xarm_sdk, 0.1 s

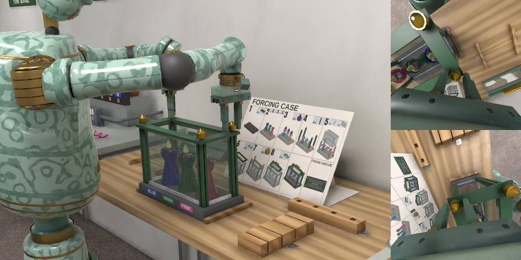R 542 -5 251, -1 -1 -100, -86 -51 2, 34. L 380 238 251, 0 1 -100, 14 99 1, 35. Base. Camera 328 -1405 600, 7 97 -24, 99 -9 -5
right.set_servo_cartesian([541.6, -4.9, 251.3, 179.1, 0.1, -59.5])
right.set_gripper_position(261)
left.set_servo_cartesian([379.8, 238.0, 250.6, 179.3, -0.2, 171.8])
left.set_gripper_position(267)
base.move(0.0, 0.0, 0.0)

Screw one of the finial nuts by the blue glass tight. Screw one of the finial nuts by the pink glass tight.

right.set_servo_cartesian([542.1, -4.7, 251.8, 179.1, 0.1, -38.5])
left.set_servo_cartesian([379.2, 237.3, 251.1, 179.3, -0.3, 192.8])
base.move(0.0, 0.1, 0.0)
